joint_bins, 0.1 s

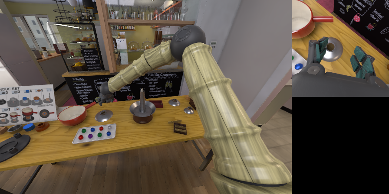R joints 127 3 47 95 81 31 77, 841 199 991, 59 30 -75, 44 -90 -1, 77. Torso joints 575. Base. Camera 138 -15 1445, 83 -14 -53, -17 -99 0

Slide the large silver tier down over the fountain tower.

121 123 127 121 120 126 130 175 128 128 128 128
